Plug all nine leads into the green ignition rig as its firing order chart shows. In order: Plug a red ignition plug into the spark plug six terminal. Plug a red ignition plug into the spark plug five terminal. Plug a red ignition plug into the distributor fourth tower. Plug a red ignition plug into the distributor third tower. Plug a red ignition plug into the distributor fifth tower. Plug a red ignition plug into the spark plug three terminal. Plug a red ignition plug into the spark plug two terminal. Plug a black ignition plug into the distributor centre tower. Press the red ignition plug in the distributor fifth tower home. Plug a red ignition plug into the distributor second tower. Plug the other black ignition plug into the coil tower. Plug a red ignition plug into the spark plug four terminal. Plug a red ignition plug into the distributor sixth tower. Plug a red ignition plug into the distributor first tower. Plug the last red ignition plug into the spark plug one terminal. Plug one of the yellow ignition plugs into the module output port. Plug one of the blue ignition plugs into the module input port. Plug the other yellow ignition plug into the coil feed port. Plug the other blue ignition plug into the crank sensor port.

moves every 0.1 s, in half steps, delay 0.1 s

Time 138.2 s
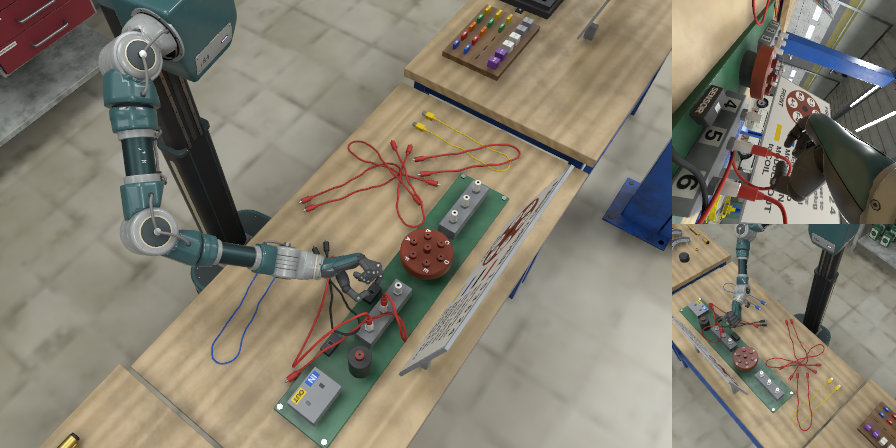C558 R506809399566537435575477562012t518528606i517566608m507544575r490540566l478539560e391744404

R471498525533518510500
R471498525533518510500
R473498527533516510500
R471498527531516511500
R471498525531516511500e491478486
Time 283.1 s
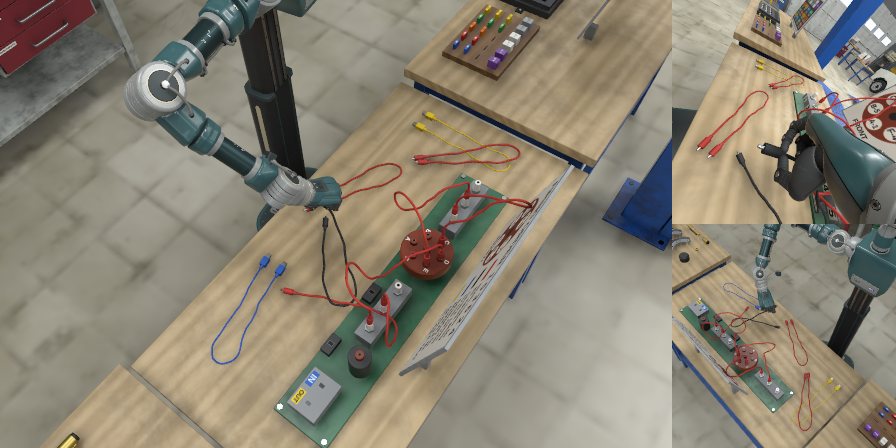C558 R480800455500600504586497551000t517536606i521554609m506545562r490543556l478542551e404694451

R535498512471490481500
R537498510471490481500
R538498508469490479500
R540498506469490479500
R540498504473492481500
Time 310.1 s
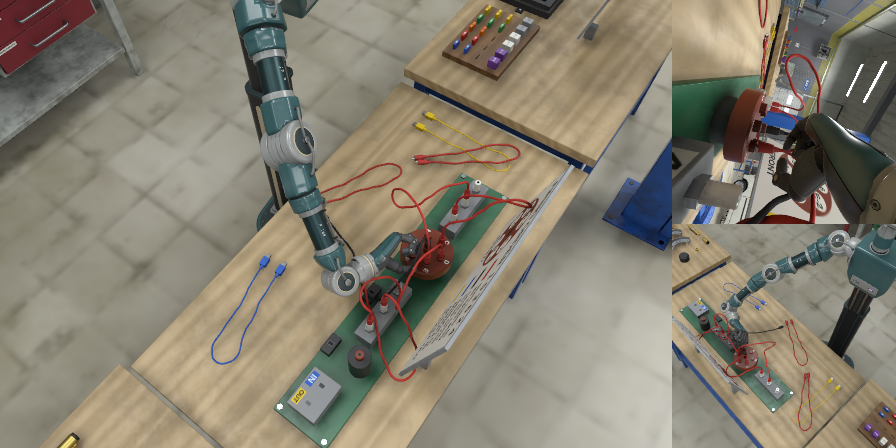C558 R536811421593534490517480596005t518532607i518561608m506543574r490540566l479539560e462742454

hold
Rt499500499
R498494506
R496494508
Rt500499500
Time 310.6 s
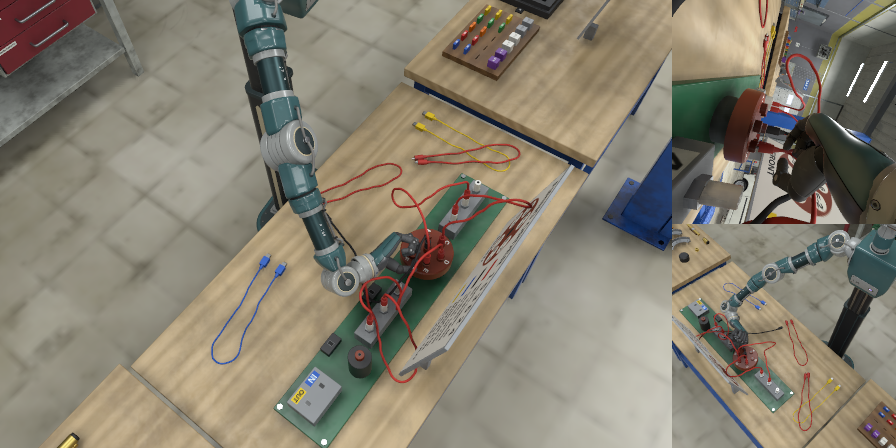C558 R536811421593534490518480596005t517533606i518561608m506543574r490540566l479539560e461741454

hold
R500494506
hold
Rt500500501
hold
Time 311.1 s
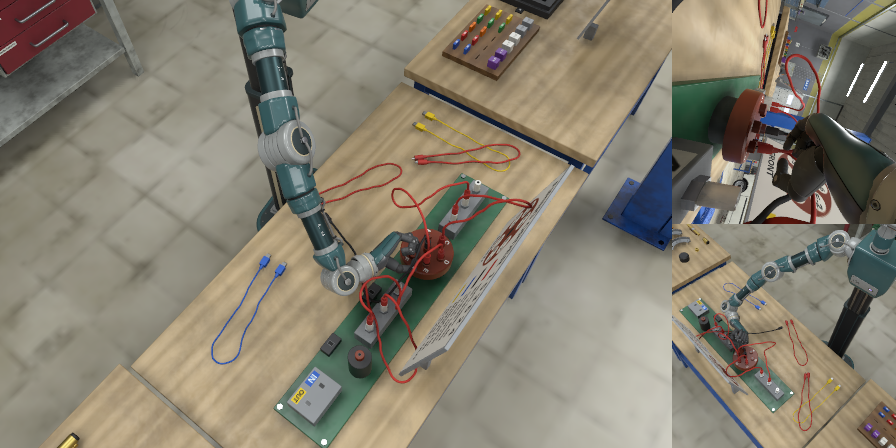C558 R536811421593534490518480596006t517532606i518561608m506543574r490540566l479539560e461741453

hold
R504502510
R513508513
R517506515
R519502513
R516498509
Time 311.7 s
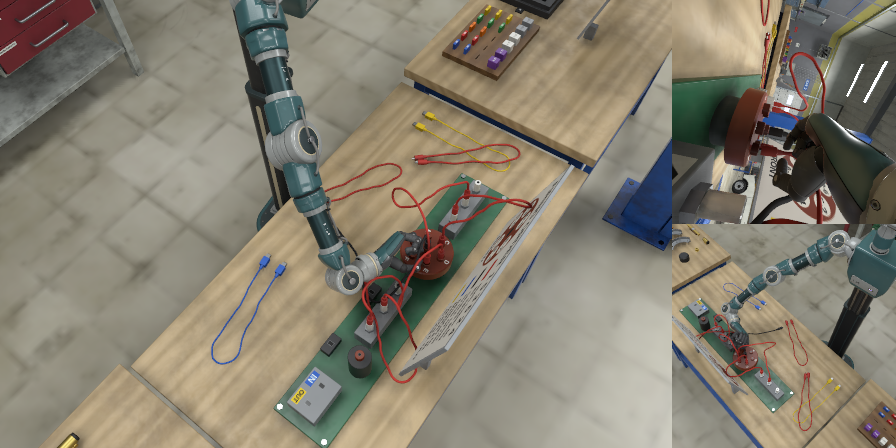C558 R539813422593534490517480596006t517532607i518561608m506543574r490540566l479539560e465744457

R516498509t501501499
R512496509
R511494512e502496500
R504494508498500500500e500496496
R500494506e510506510
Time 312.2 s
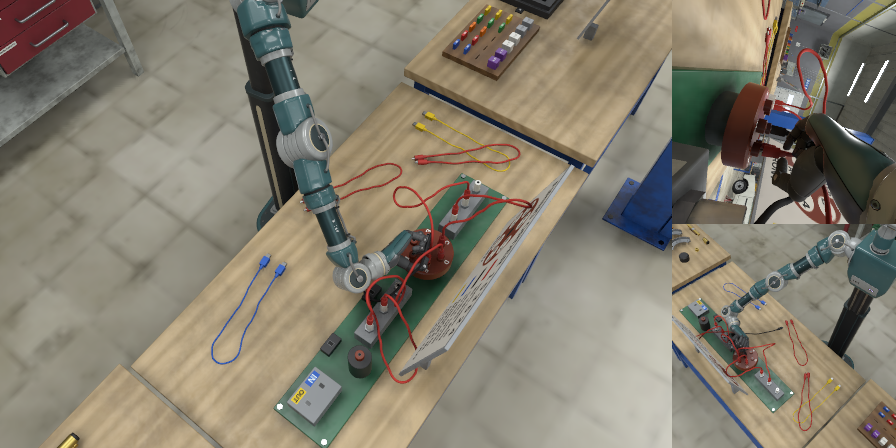C558 R543813423593534490517480597005t518533606i518561608m506543574r490540566l479539560e470747460

R500496508e511510514
Rt499500500
hold
Rt499500501
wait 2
Rt500505500i500495500
hold
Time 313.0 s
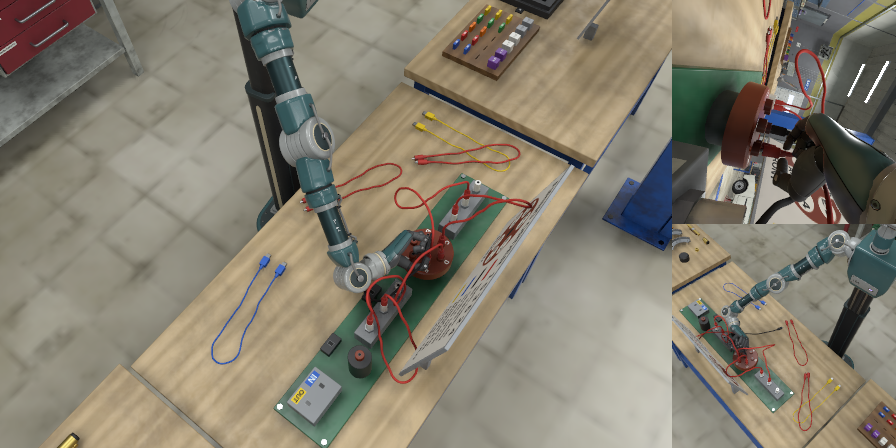C558 R543813423593534490517481597005t517533607i518561608m506543574r490540566l479539560e471748461

Ri500495500
Rt501501498i501497498
Rt501509494i502490494m500500498r500500497l500500498
Rt502511493i503488493m500500497l501500497
Rt501507496i501492496m500500497r500500497
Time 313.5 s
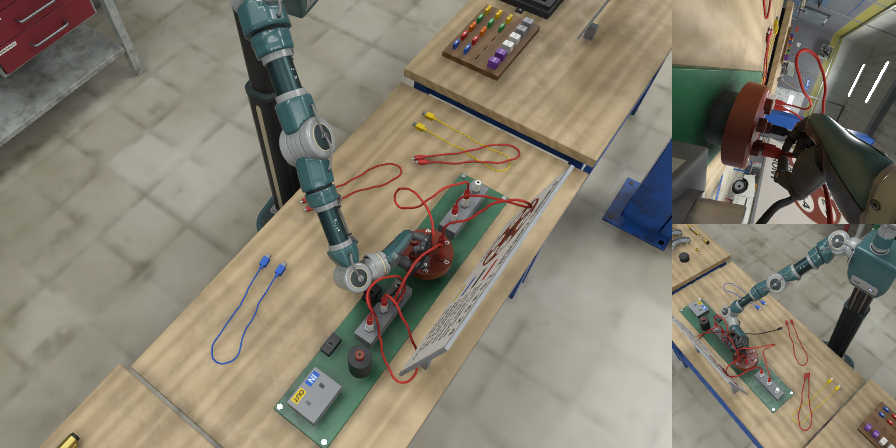C558 R543813423593534490518481597000t517536606i519557607m506543573r490540565l478539559e471748461

Rt502508496i501491496m500500497r500500497l501501497
Rt502511494i500490494m500500497r500500497
Rt503513493i502488493m500500497r500500497l500500498
Rt503515491i502486491m500500497r500500497l500500498
Rt503517490i503485490m500500497l500500498
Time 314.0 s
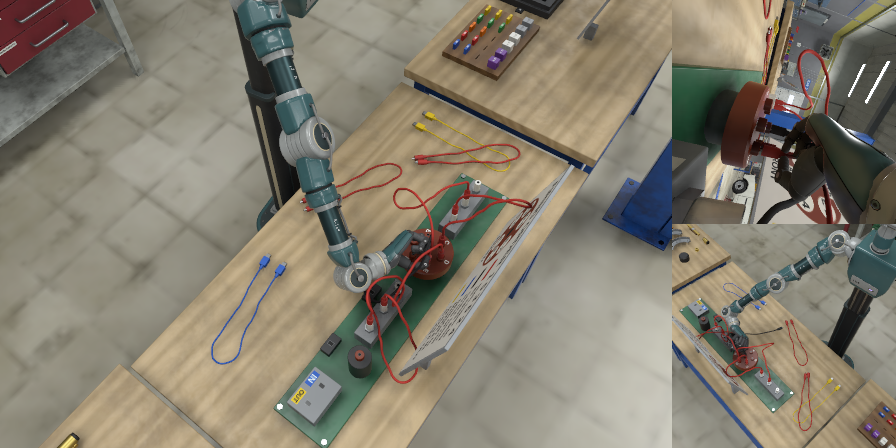C558 R543813423593534490518481597000t516536606i519555608m506543568r490540561l479540555e471748461

Rm500500497r500501497l500501498
Rt503518489i503484489l500501498
Rt503519489m500501498
Rt504519488i504483488r500501499l500501499
hold
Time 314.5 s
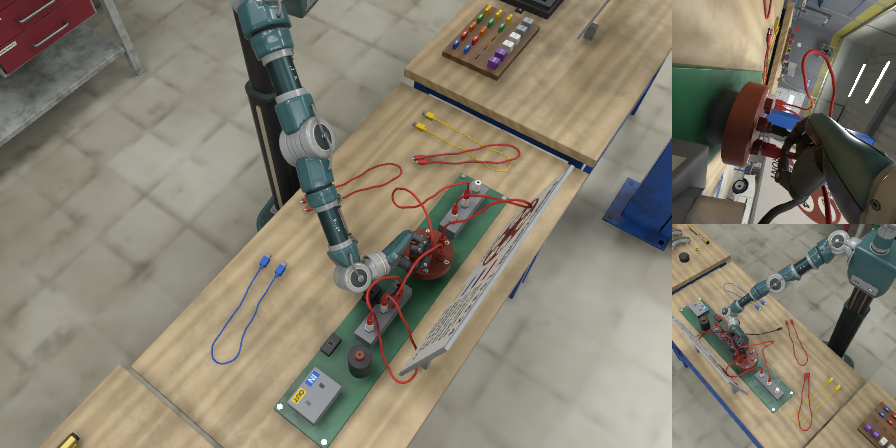C558 R543813423593534490518481597000t516536607i519555608m506544564r490541557l478541552e471748461

Rt504518489i504484489m500501500
Rt503511493i502491493m500500502r500499502l501500501e487490489
R496494510t502501499i500501498m500499504r500499504l501498505
Rt501496501i499506500m500499509r500499508l501498507
Rt501495501i499507500m500500505r500499508
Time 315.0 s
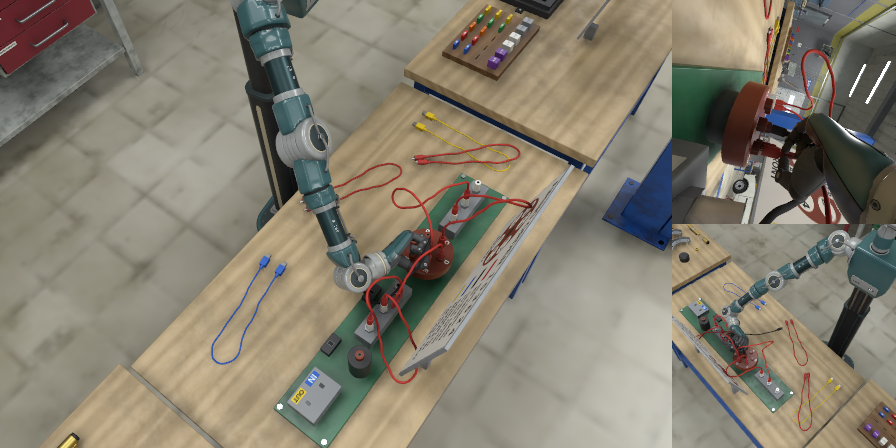C558 R543813423593534490518481597000t516536606i519556608m506544565r490541559l479541553e469746459

Rt501495501m500500503l500499504
Rt501496500i500502501m500500502r499500504
Ri500501501m500500502
Rt501499499m500500502r500501502
Rm500500502r500501501
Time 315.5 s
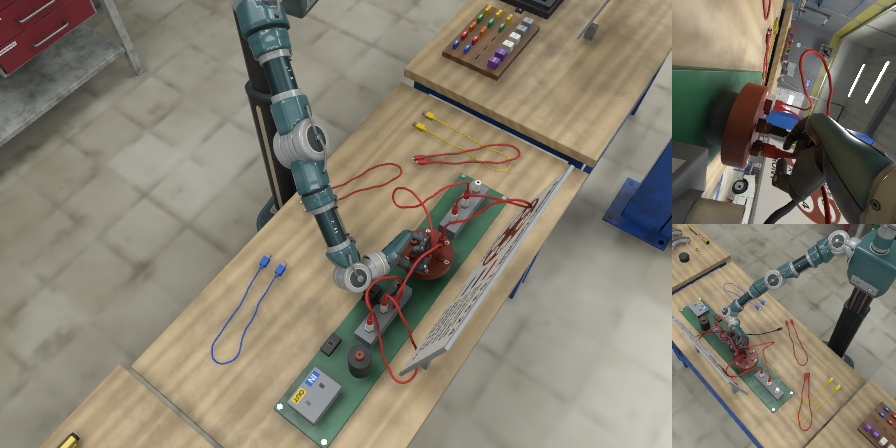C558 R543813423593534490517481597006t518531607i518561608m506543572r490539567l479539560e468745458

hold
Rr500501500
hold
Rt499500500r500501499e489490486
Ri499501500e475482471
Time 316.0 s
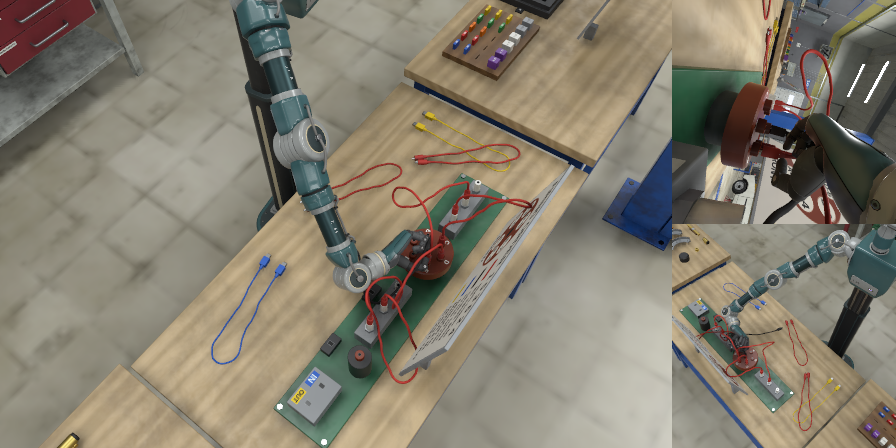C558 R543813423593534490517481597006t518531606i518561608m506543574r490540567l479539560e467744457

R496494506e468482465
Re471488469
Re473494471
Rt500500501e475498475
Rr500500499e477502479
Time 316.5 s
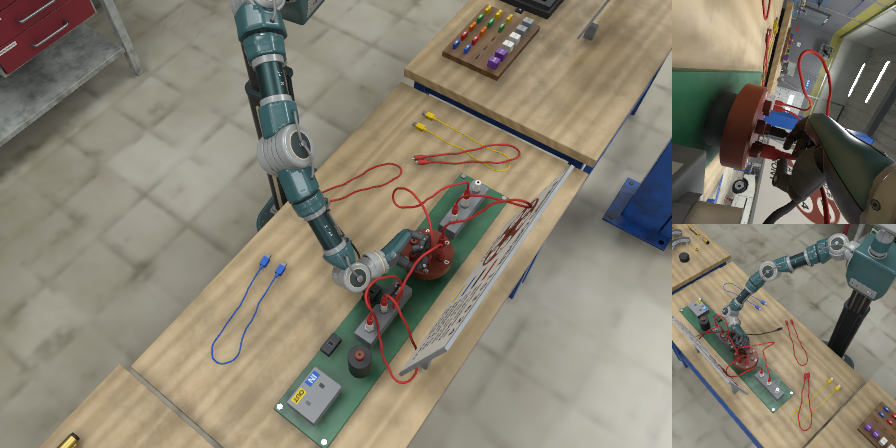C558 R543813423593534490518481597006t517532606i518562608m506543574r490541567l479539560e460741450

Re479506483
R500498504t500501500r500499499e481510487
Re486510491
Re490510494
Re496510496
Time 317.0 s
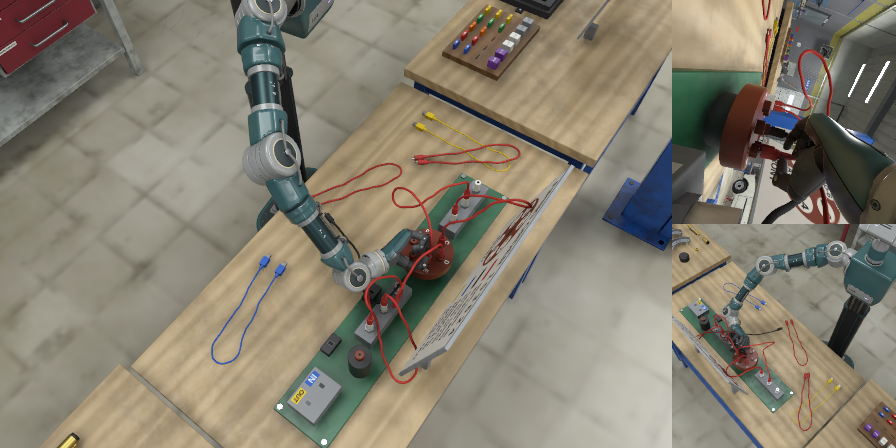C558 R543813424593534490517481597006t517532607i518562608m506543574r490540566l479539560e453741444

R498500504
Rt500500499
hold
hold
hold
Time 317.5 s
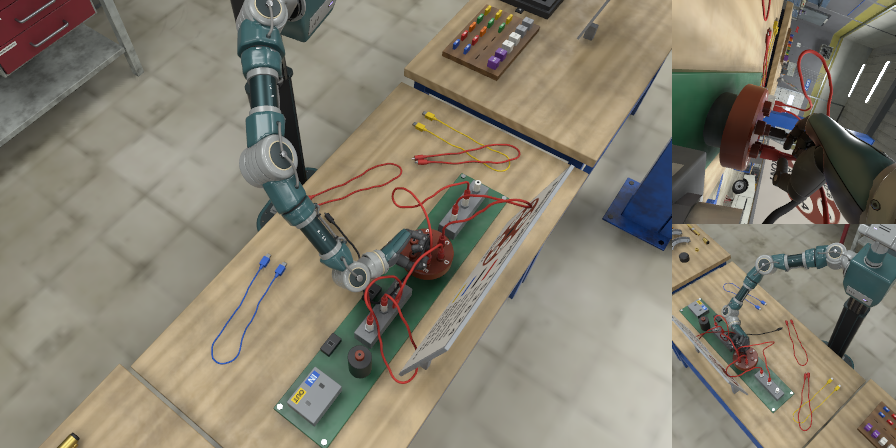C558 R542813424593534490517481597005t517532606i518562608m506543574r490540566l479539560e451742444

R506500496r500500501
R510500492502502500500
R508500496
R504500500500500500500
Ri500499500
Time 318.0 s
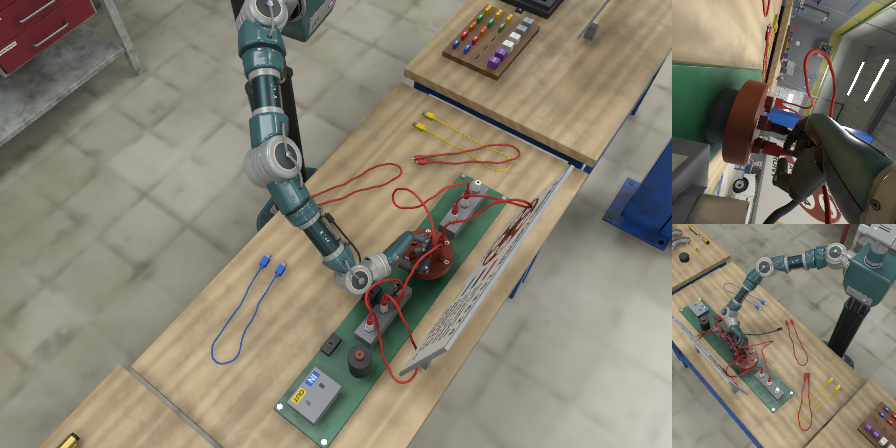C558 R544813422593534490518480596005t517532606i518562608m506543574r490540567l479539560e454743445

hold
Rt501500501r500500499
hold
Ri500501500
hold
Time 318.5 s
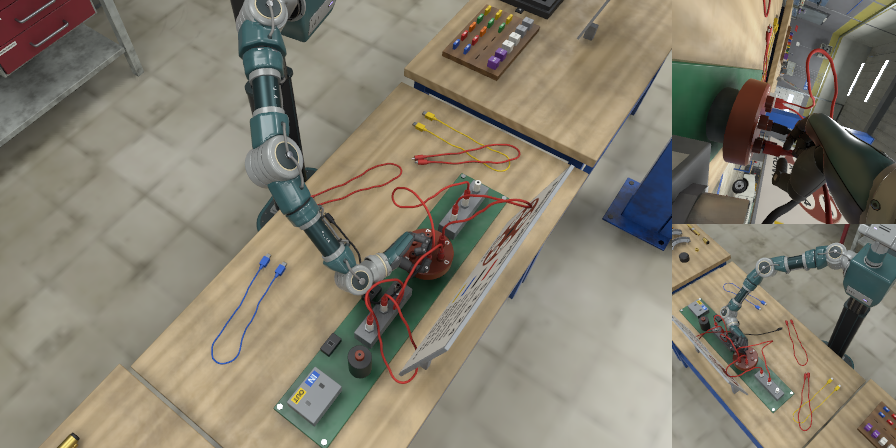C558 R544813422593534490518480596005t518532607i518561608m506543574r490540566l479539560e454743445

hold
Rt499500500
hold
hold
R502498502t500503499i500498500
Rt500505500i500496501
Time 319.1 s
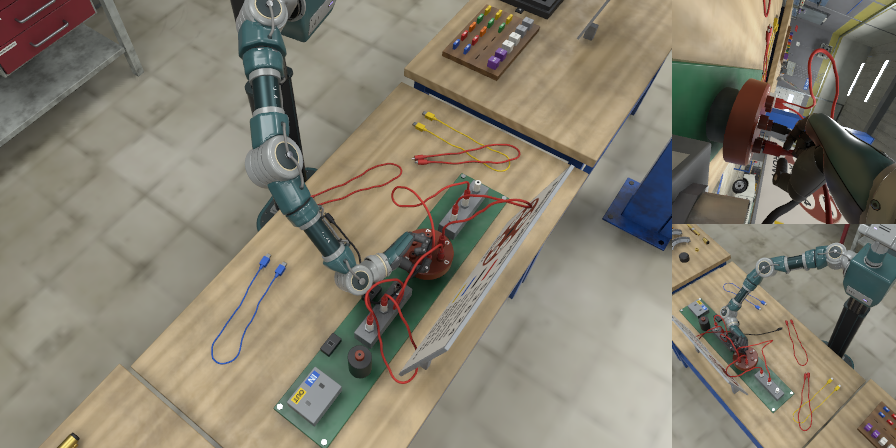C558 R544813422593534490518480596004t518533607i518561607m506543574r490540566l479539560e454743445

R502498504
Ri500501500
R500498504
R500498506t500499499
Rt501503496i502492497m500500499r500500499l500500499
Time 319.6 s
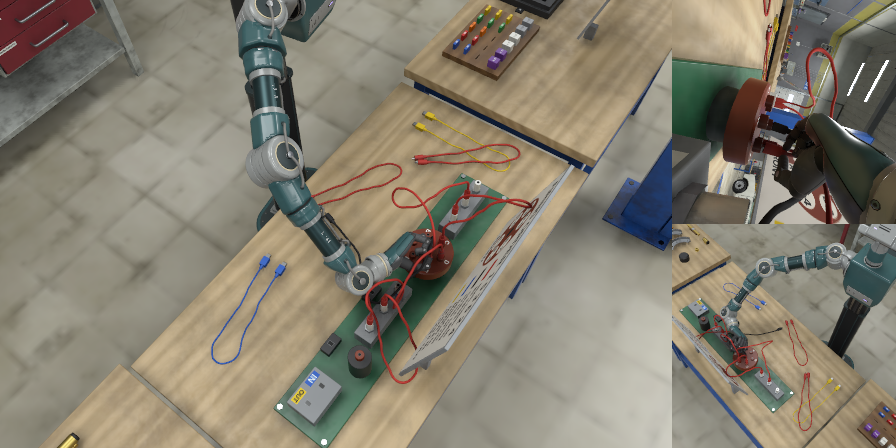C558 R544813422593534490518480596000t517537607i518560608m506543574r490540566l479539560e454743445

Rt502510492i503486493m500500497r500500497l501500497
Rt502516490i503483490
Ri502484490m500500497r500500497l501501497
Rt502517490m500500497r500500497l501500497
Rm500500497
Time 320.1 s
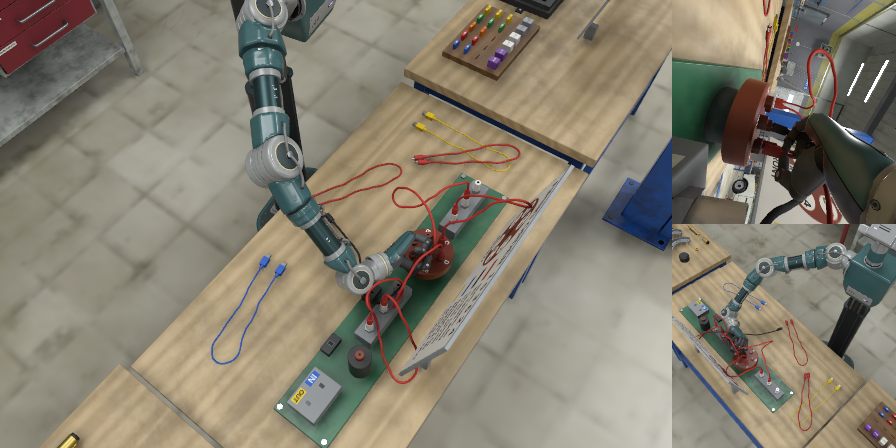C558 R545813422593534490517480596000t517537606i519555606m506543570r490540562l479539556e454743445

Ri503485491m500500497r500500497l500500498
Rt503517489m500500497l500500498
R500500502
Rt503518489i503484490m500500497r500501497l500501498
hold
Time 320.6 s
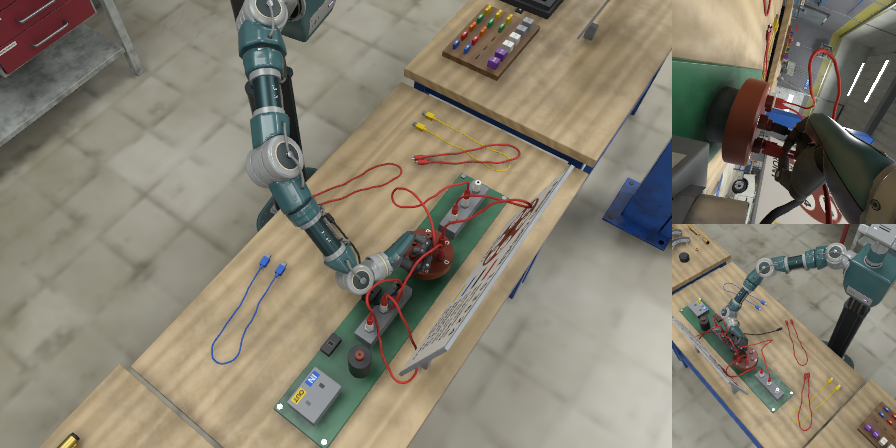C558 R545813422593534490517480596000t517537606i519554607m506543566r490540559l479539553e454743445

hold
Rm500501498r500501498l500501499
hold
R498502504
R494504504502502500500m500501500r500501499l500501499
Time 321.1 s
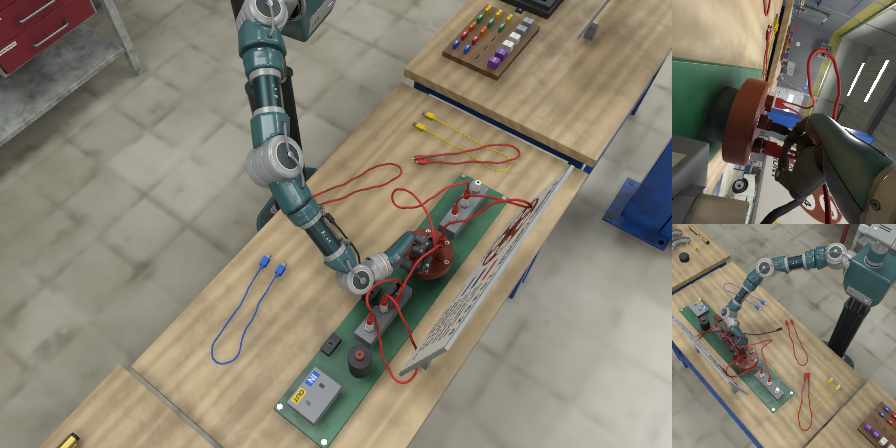C558 R544813422593534490518480596000t517537606i519554607m506544563r490542556l478541551e454744445

R492506504504502500500
R492508502504500500500
R492512502504498500500
R492516500504500500500
R492518500504500502500
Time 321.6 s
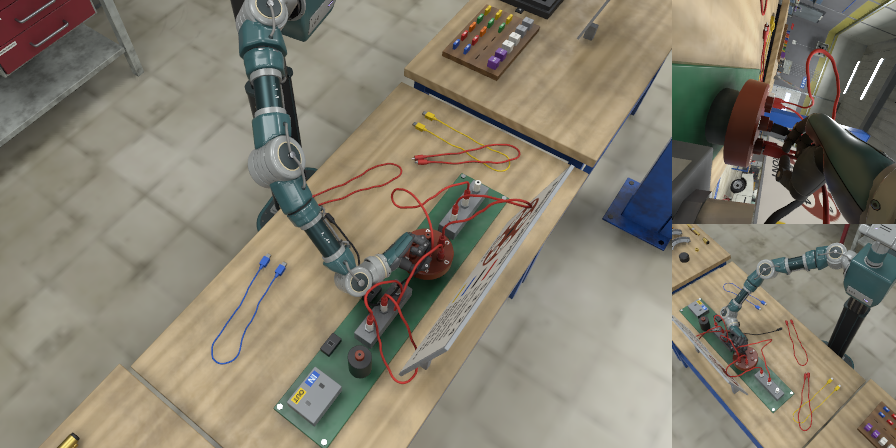C558 R544814422594533491517477596000t515537606i519555607m506545563r490543556l478542551e455745445

R494520502
R494520502502500502500
hold
hold
hold
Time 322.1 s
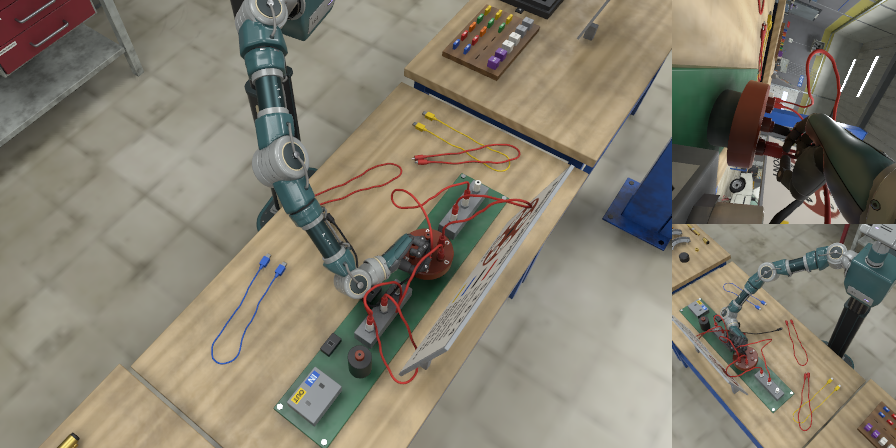C558 R544815422594533491518474595000t515538606i519555607m506545563r490543556l478542551e457748447

hold
R496512502496500504500
R496504504494500504500
R496498504494500502500
R498494504
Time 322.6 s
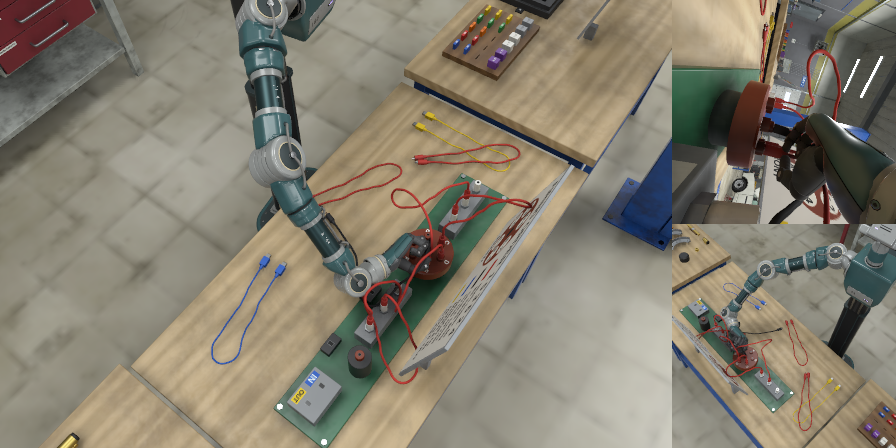C558 R544814422594534490518477596000t515538606i519555608m506545563r490543556l478542551e455745445

hold
hold
R496498504498500500500i503483489
Rt504513492i502488492m500499502r500499502l500499501
R498500502t503503498i500498497m500499506r500498507l501498505
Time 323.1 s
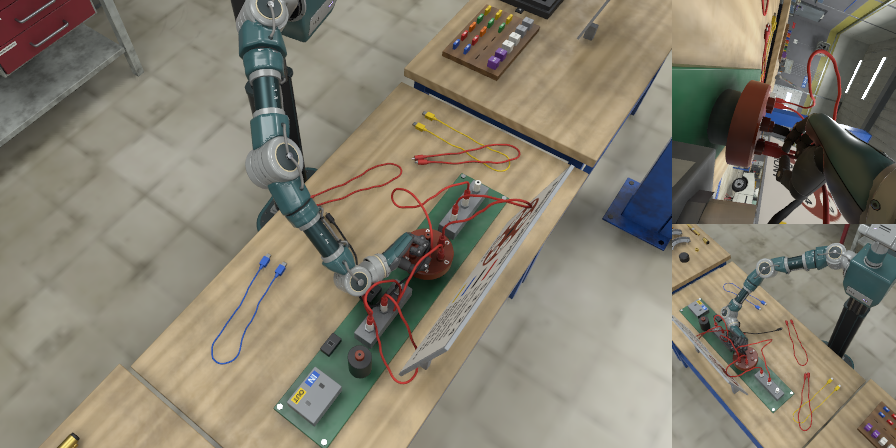C558 R544814422594534490518478596000t516538606i519555608m506545563r490542556l478542551e454745445

R496500500t502495501i499506500m500499510r500498506l500499506
R494498498t502494501i499507500m500499509l501498507
R490496498t502493501i499506500r500500503
R486494501t501495500i499502500r500500504
R480490503t501496500r500500505
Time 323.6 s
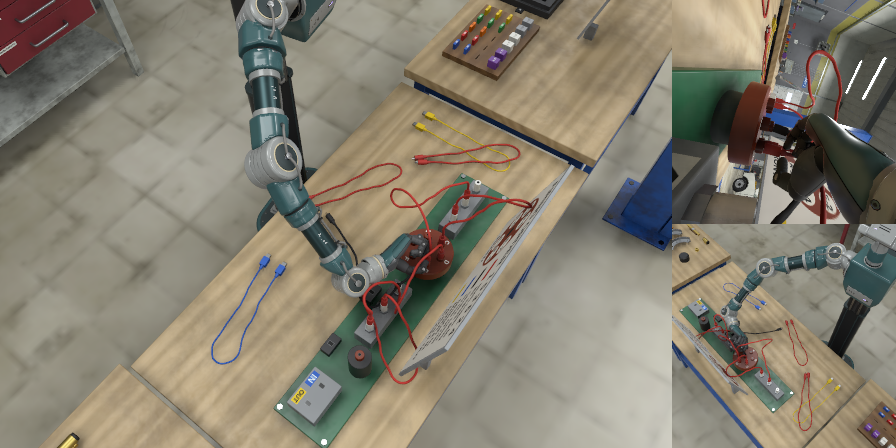C558 R541814421593534490518478596006t518532607i518563607m506543574r490540564l479539559e452744445

R472488501498498500500r499500505
R462486500i500499500r499501504
R456486508496502502500t500500499r500501501
R451486518494508502500r500500499
R448488539492518502500t499500500r500500498e416454496
